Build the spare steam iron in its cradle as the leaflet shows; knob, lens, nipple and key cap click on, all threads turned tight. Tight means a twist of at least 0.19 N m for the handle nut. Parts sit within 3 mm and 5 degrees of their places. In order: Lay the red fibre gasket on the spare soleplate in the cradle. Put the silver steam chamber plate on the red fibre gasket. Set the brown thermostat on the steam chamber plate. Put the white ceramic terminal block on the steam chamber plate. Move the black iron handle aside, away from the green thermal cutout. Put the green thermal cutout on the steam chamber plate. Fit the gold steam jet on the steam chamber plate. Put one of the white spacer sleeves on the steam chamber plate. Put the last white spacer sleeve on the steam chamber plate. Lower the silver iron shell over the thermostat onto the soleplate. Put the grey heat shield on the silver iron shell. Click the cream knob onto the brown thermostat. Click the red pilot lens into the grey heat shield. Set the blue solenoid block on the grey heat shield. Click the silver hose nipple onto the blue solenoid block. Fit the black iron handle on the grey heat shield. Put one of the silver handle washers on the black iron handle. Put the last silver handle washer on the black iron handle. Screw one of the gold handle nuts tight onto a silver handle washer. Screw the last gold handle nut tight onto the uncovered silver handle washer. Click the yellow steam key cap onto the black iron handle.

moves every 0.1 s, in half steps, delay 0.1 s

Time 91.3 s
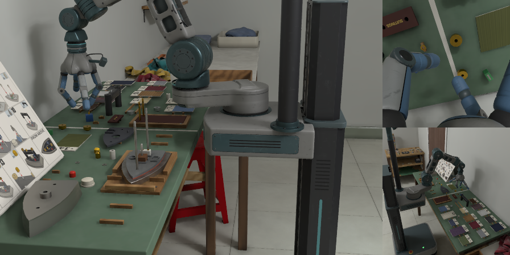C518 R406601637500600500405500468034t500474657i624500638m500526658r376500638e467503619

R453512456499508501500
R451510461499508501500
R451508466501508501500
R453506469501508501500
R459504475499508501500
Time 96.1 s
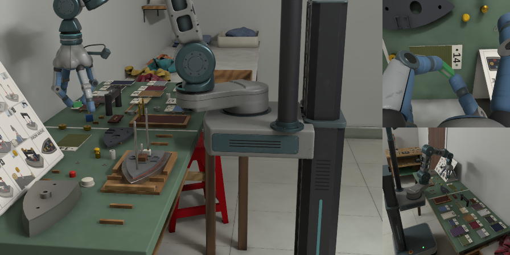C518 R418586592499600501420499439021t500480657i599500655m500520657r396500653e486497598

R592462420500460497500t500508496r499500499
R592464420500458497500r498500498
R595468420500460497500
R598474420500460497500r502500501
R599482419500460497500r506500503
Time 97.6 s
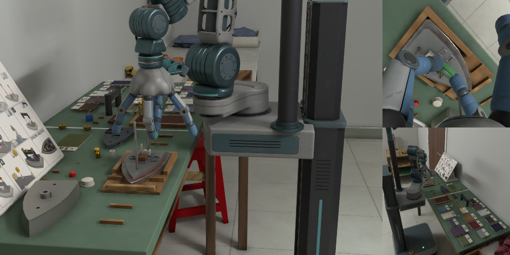C518 R474597547501600501485501401021t500480657i597500656m500520657r402500655e517496590

R500538503
R499518501
hold
hold
R500500500
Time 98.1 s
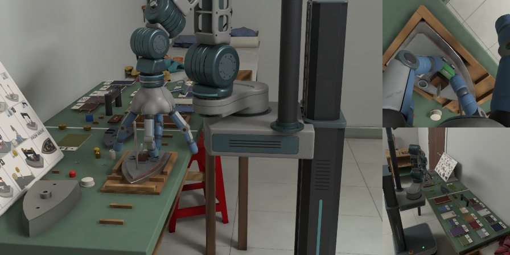C518 R474606547500600500485500401021t500480657i597500656m500520657r402500655e513495586

hold
R501502501e509500489
R501504501e515500484
R501506501e512500484
R499506501e505500488
R497506500501498501500
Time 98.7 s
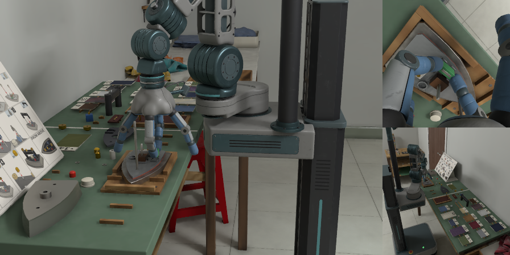C518 R474607547500600500485500401021t500480657i597500656m500520657r402500655e515496584

R497504497
R497504497
R499504499
R500506500
R501506501
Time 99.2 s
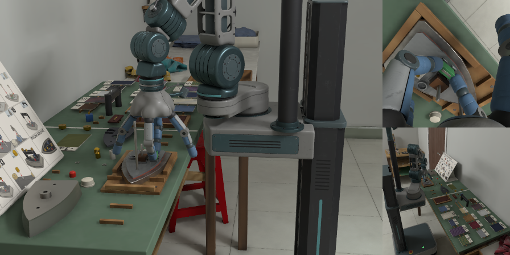C518 R473609546500600501486500401021t500480657i597500656m500520657r402500655e514496582

R501504501
hold
hold
Rt500505498m500490496
Rt500502500m500497499
Rt500499500m500501500
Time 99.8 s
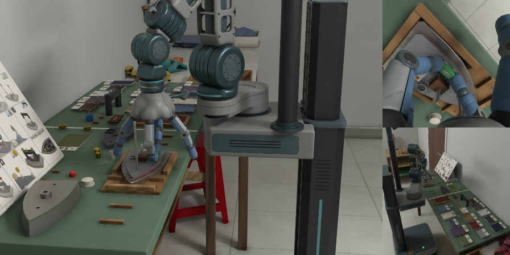C518 R474610546500600501486501401021t500480657i597500656m500520657r402500655e513496581

Rt500497500m500503500
Rt500497499m500503499
Rm500502500
Ri509500495m500502500r491500496
Rt500499500i515500492r483500490
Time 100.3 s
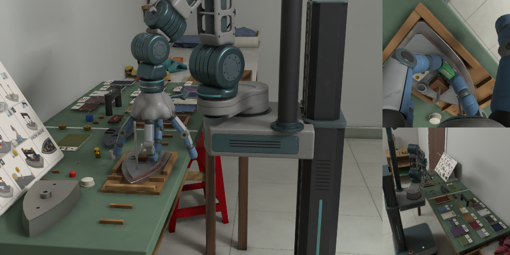C518 R474610546500600501486500401028t500477657i597500656m500523657r402500655e513496581

R500498500t500499501i515500491r482500489
R500486500t500499501i517500489m500501500r485500489
R500470500i512500491r489500492
R501450501i510500492r492500494
R500432503r495500496
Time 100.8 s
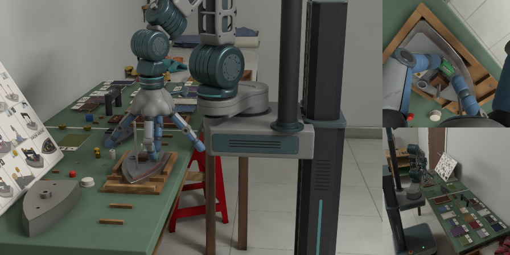C518 R474606546500600500486500401031t500475657i618500643m500525657r381500643e516496583

R499414501i503500497e545506532
R497404500r499500499e540506526
R490414498500496500500
R477432499500490500500
R460456504501482499500
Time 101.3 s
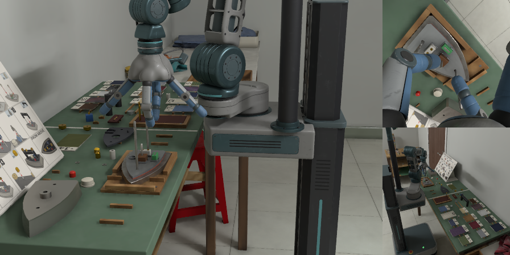C518 R473585546499600500487500401031t500475658i623500639m500525657r376500639e525497591

R446478511501472499500
R431504527500458500500
R421524544500446500500
R420542558500442500500
R421556565500442500500
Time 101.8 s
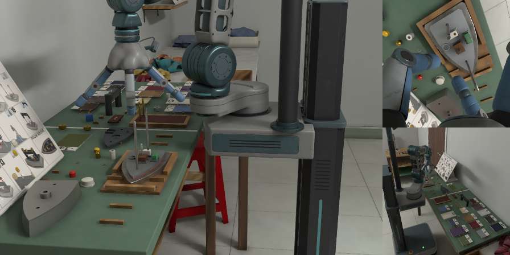C518 R458581552500600500519500402031t500475658i624500639m500525657r376500639e515496592

R426566564499448501500
R429570559499458501500
R438568545499468501500
R449560533500476503500
R463544522500484503500
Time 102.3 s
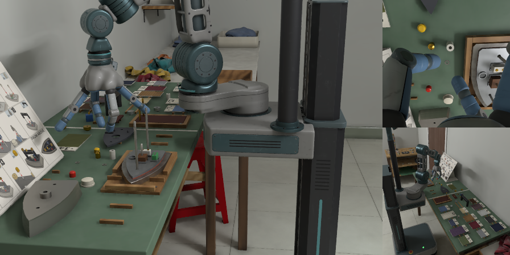C518 R438598567501600499559499419031t500475658i624500639m500525657r376500639e494496594

R477528516500492503500
R488514508
hold
R500500500500500500500
hold
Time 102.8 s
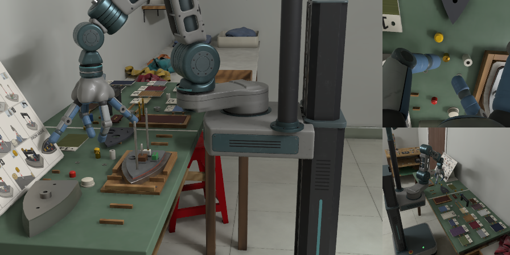C518 R433605571500600499565499424031t500475658i624500639m500525657r376500639e486497593

hold
R501512499t500505500m500495500
R501524499501500501500
R499536499
R500540500t500504498m500495498
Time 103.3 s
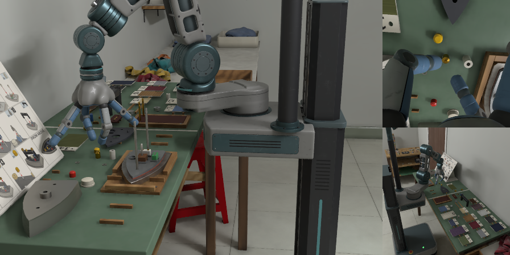C518 R433607571500600500565500424025t500479658i624500639m500522657r376500639e485497593

R501536501t500509496i497500502m500487494r503500502
R501528501500500500500t500503499i500500499m500496498r500500499
R500520500t500505498i497500502m500492496r503500502
R500514500t500495503i502500498m500506504r498500498
R500508500i501500500r499500499
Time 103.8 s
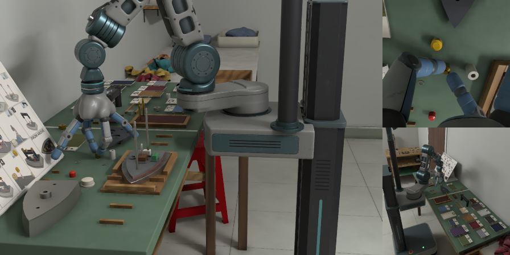C518 R433616571500600500565500424009t500485655i622500639m500513654r378500639e479499590

Rt500494503m500508505
Rt500498501i501500499m500504502
hold
Rt500506499m500494499r499500499
hold
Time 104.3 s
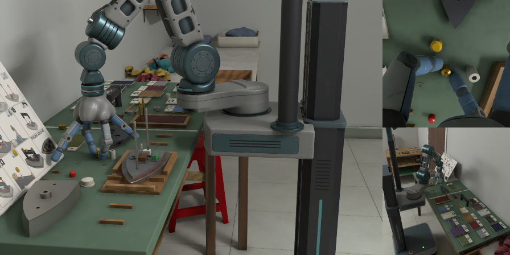C518 R433617570500600500565500424021t500480658i624500638m500520658r377500638e479500590

Rt500506500
hold
Rt500502498i499500501m500495497r500500501
Rt500505496i497500503m500490495r502500502
Rt500507495i493500506m500487493r505500505
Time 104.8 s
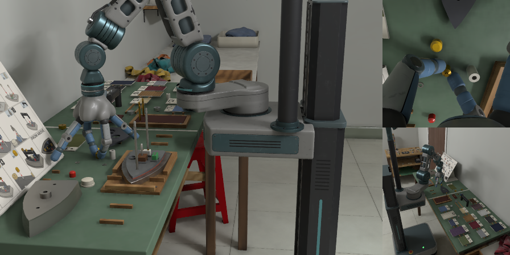C518 R433617570500600500565500424011t500485657i624500638m500515657r376500638e479500590

R500488500i493500506r507500506e510498496
R500474500i493500506m500489494r507500505
R503460500t500506497i493500505r507500505
R508450500500504500500i493500505r507500505
R524446497500516500500i493500505r507500505
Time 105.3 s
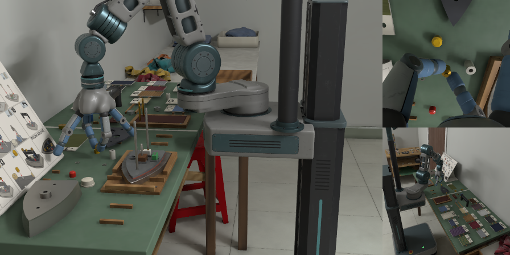C518 R433609571499600500565500424009t500486656i612500648m500514657r386500646e485498591

R544448492500528500500i493500505r507500505
R570452485501542499500i494500504r507500504
R586456476500552497500i498500501r507500504
R585468466500554497500i501500499r508500504
R573484459500552497500i500500499r507500504
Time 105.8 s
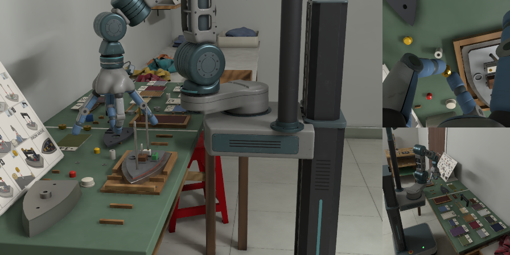C518 R449598566499600500535500407009t500486656i606500652m500514657r395500652e503495594

R552502450501550499500i497500501r506500503
R534518442501548499500i495500503
R517534444499544499500i493500504
R507542451499536499500
R500538470499522499500
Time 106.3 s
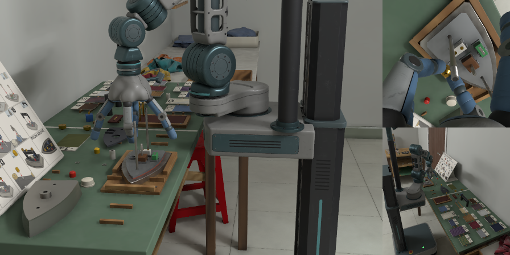C518 R459602553500600500492500400009t500486656i601500654m500514657r402500655e510495587

R499530487
R500516497
R501506501499500501500
hold
hold
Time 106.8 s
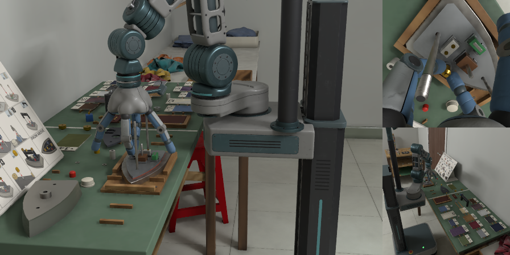C518 R459607550500600500485500401009t500486656i599500656m500514657r402500655e505496582

hold
R500500500
R500502500
R500504500
R500506500
R499504499
R496504498
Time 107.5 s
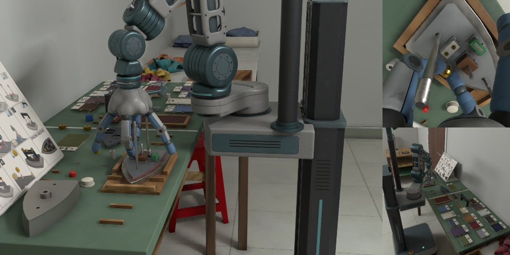C518 R459608550500600500485500401009t500486656i599500656m500514657r402500655e504496582

R496504498
R499506499
R500506500
R501504501
hold
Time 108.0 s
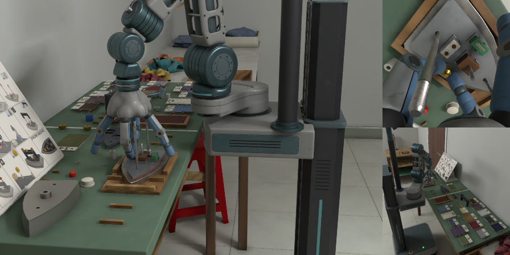C518 R459609550500600500486500401009t500486656i599500656m500514657r402500655e503496581

hold
R500500500t500505498m500492496
Rt500502500m500497499
Rt500499500m500501500
Rt500497500m500503500
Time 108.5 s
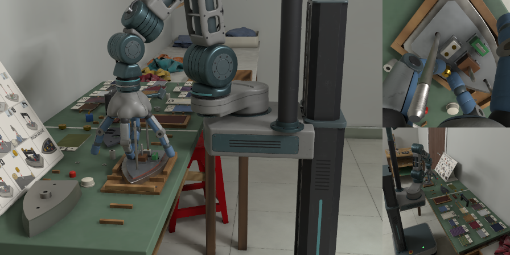C518 R459610550500600500485500401010t500486657i599500656m500514657r402500655e503496581

Rt500498499
hold
R500498500t500499500i509500495m500501500r490500495
R500484500t500498501i515500491m500501501r482500490e514498498
R500470503i518500488m500502500r482500489e525498507
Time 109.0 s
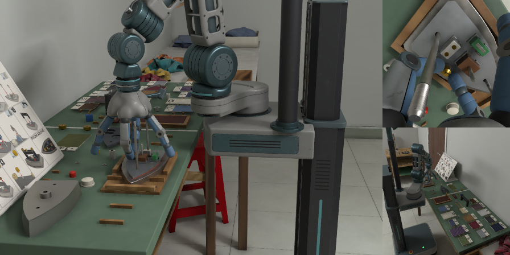C518 R459609550500600500485500401015t500483656i600500655m500517657r401500655e503496581

R499456514501494501500i516500488r486500490
R493450528503488500500i511500491m500501500r491500492
R486448545501482499500i507500494r493500494
R481452557501476499500r495500496
R471472558500474500500t500499500i502500498
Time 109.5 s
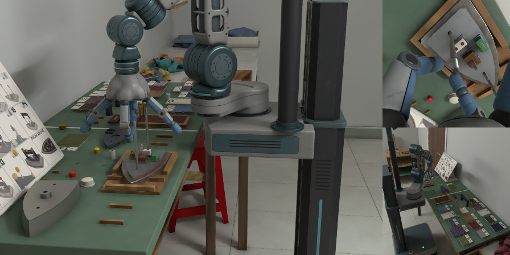C518 R457597557499600500496500400019t500482657i622500640m500519657r379500640e512496589

R459496550500476500500r498500499
R447520540501478499500i501500499
R443532532501480499500
R458534522500486500500
R475530511500492500500
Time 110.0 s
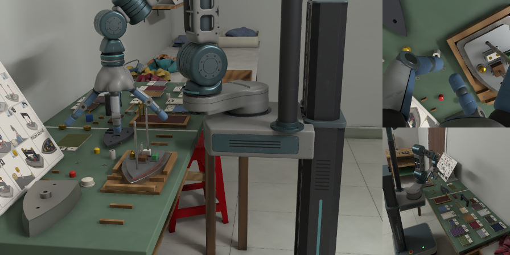C518 R446598567500600500516500401020t500481657i624500638m500519657r376500638e503496592

R491518502
R497506500
hold
hold
R500512500500500503500t500498500m500502500
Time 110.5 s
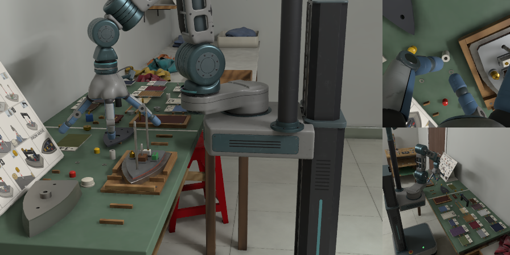C518 R443602569500600500519500402020t500481657i624500638m500519657r376500638e497496591

R500526503
R500536503
R499540501
R500536500
R501528499
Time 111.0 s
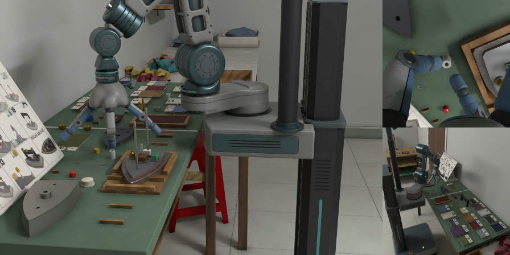C518 R443610569499600500519500402023t500479657i624500638m500521657r376500638e492497589

R500520500
R500516500
hold
hold
hold
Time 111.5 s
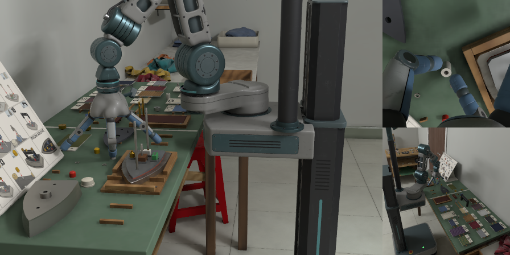C518 R443615569499600500519500402023t500479657i624500638m500521657r376500638e489497588

Rt500505500m500495500
hold
Rt500505500m500495500
Rt500505500m500495500
Rt500505500m500495500
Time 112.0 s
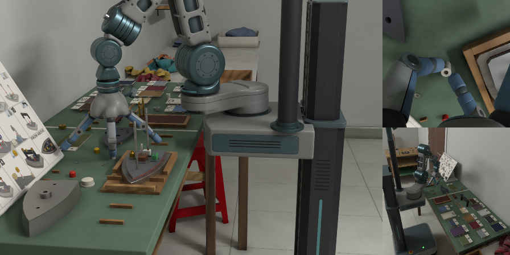C518 R443615569499600500519500402015t500483657i624500638m500517657r376500638e489497588

Rt500501499m500497498
Rt500504497i498500502m500492495r502500502
Rt500507496i495500504m500488493r506500505
R500494500t500507496i493500506r507500506
R500482500t500508496i493500505r507500506
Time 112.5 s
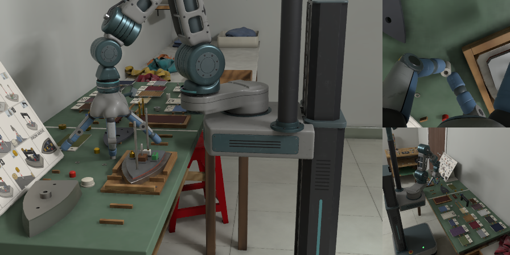C518 R443615569499600500519500402011t500485657i622500639m500515657r378500640e489497588

R500466500i493500505m500489494r507500505
R501450499t500507497i493500505r507500505
R508432490500492500500i493500505r507500505
R520418477500480500500i494500504r507500505e563496513
R530410459499470499500i493500504r507500505e563498510
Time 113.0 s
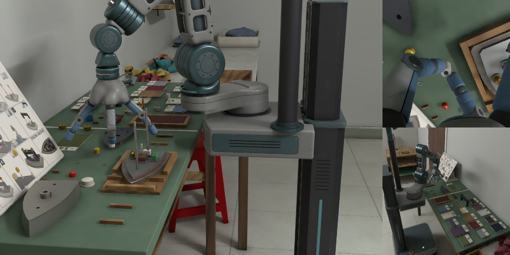C518 R443604568499600500521500402010t500485657i612500647m500515657r389500648e498496591

R538410444500462497500i494500504r505500503
R542418430501458499500i495500503r501500501
R545428419501458499500i495500503r499500499
R549442411500460497500i494500503r500500499
R547456409499464499500i495500503r498500499
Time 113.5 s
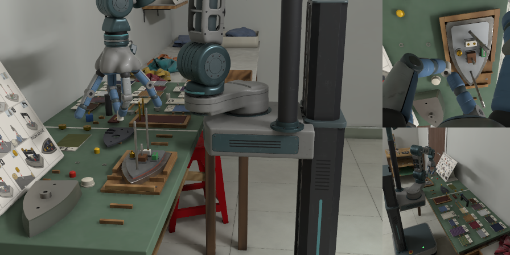C518 R454581553499600500552501415010t500485657i604500652m500515657r394500652e511496593

R541470417499470499500i495500503r499500499
R533480432499476499500r503500501
R521494454500484500500r502500501
R513506475500492500500r504500502
R506510489t500507496r505500502
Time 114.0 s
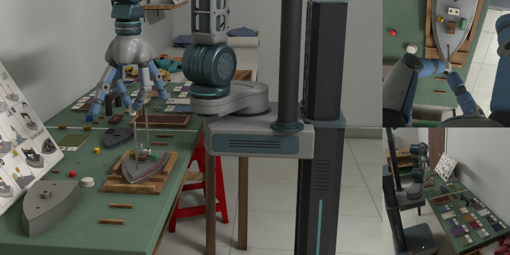C518 R463574534499600500572500430010t500485657i597500656m500515657r395500652e511495587

hold
Rm500489495r504500502
Rr503500502
hold
hold
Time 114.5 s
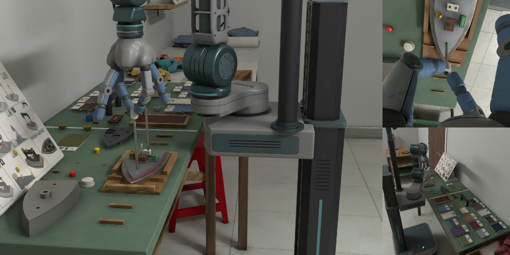C518 R464575532499600500572500431010t500486656i597500656m500515657r401500655e510495586

R500502500
R500504500500500497500
R500506500
R499506499
R500506497
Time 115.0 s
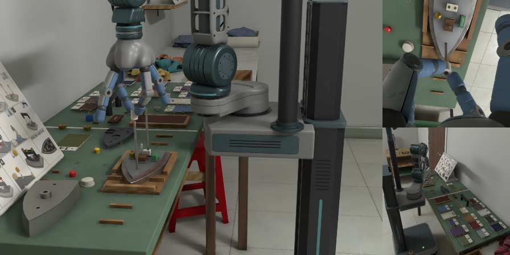C518 R464576532501600500572499431010t500486656i597500656m500515657r402500656e510495586

hold
R501504499
R500506500
R500506500
R500506500
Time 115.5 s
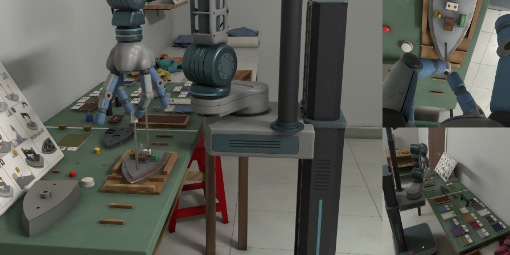C518 R464578532501600500572499431010t500486656i597500656m500515657r402500656e509495585

R500508500
R500508500t500506497m500488493r500500499
R500508500
R500508500
R500508500
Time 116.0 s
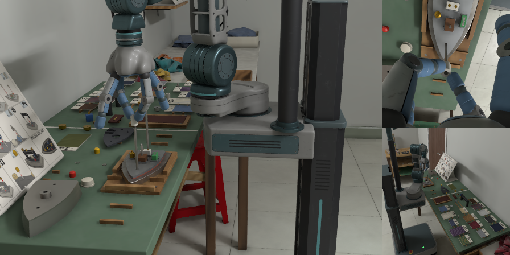C518 R464580531501600500572499431010t500485656i597500656m500514657r403500656e509495585

R500508500
R501508501
hold
R499502501
hold
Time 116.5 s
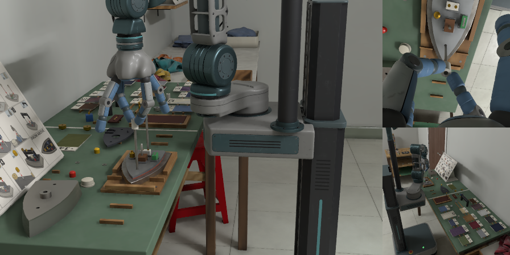C518 R464582531501600500572499431010t500485657i597500656m500514657r402500655e508496584

R500500500
hold
R500506500
R500518500500500503500
R500532500
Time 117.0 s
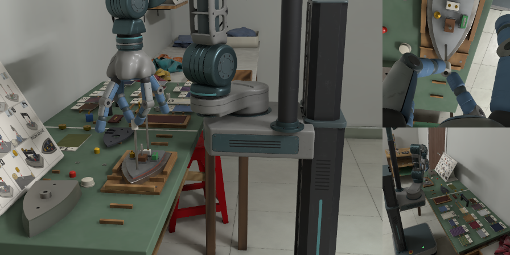C518 R464582531501600500572499431010t500485657i597500656m500514656r402500655e508496584

R503544500e497500481
R500554500
R500558500
R499556501
R500552503
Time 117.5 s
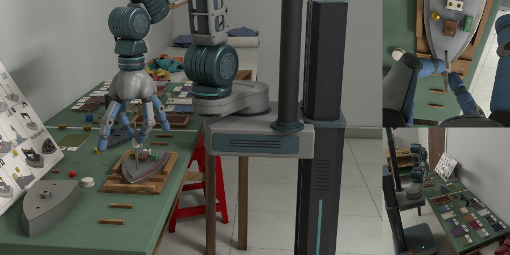C518 R464595531500600500572500431010t500485657i597500656m500514656r402500655e506496580

R501546501
R500534500
R500524500
R500516500
R500510500
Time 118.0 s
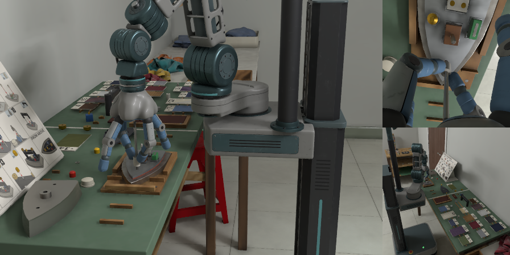C518 R464606531500600500572500431010t500485657i597500656m500514656r402500655e501497575

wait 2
R500500500
hold
Rt500504499m500494498
Rt500501500m500500499
Rt500498500m500502500
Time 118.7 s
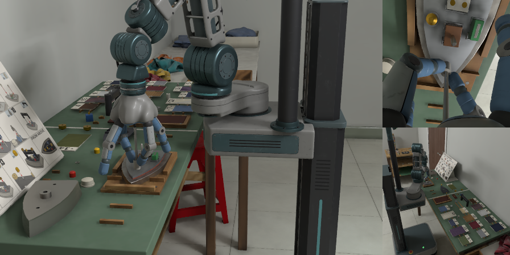C518 R464607531500600500572500431010t500485657i597500656m500514657r402500655e501497574

Rt500497499m500502499
hold
Rt500499500i502500499m500501500r498500499
R500490500t500499501i513500493m500502501r488500494
R501474501t500499501i515500491r485500492
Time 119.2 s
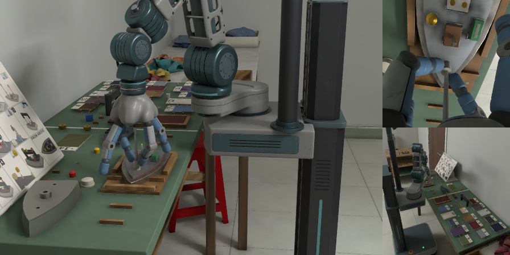C518 R464607531500600500572500431016t500482656i597500656m500517656r402500655e501497574

R501450501i515500491m500502501r482500489
R500426500t500499500i514500490r486500490
R499408501i512500491r488500491
R500398503i509500492
R498406513501502499500i506500495e528500528
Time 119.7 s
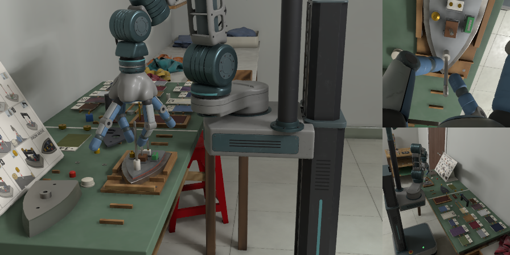C518 R464592531499600499572500431019t500481657i618500643m500519657r381500642e507495582

R493424531501506499500r498500498
R486444559501512499500
R478462592501520499500
R474480615501526499500
R474494623501530499500
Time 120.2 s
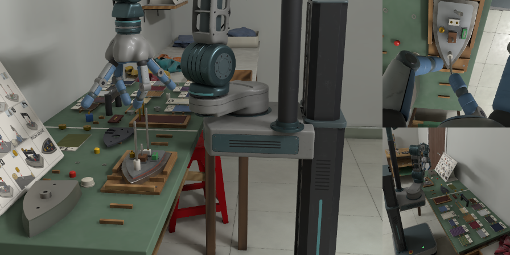C518 R461573544499600499566500425020t500481657i624500638m500519657r376500638e514496593

R475504628501530499500
R476512629501532499500e530512530
R477516631501532499500e526512520
R479520629503532500500e519510515
R500500500500500500500
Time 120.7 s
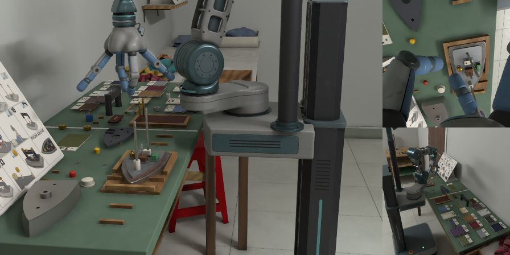C518 R455574577500600499542499409020t500481657i624500638m500519657r376500638e522499603

hold
hold
hold
hold
R497500500t500499500m500502500
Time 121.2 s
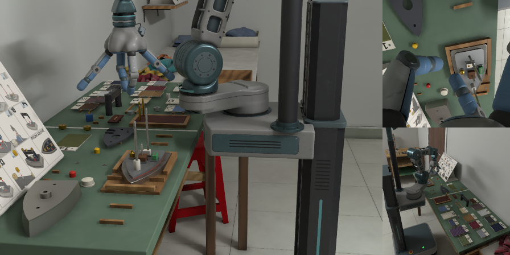C518 R455574577500600499542499409020t500480657i624500638m500519657r376500638e522499603

R483504505500504500500t500498500
R465506518500508500500
R448512538500514500500
R439514560500520500500
R444514588500524500500
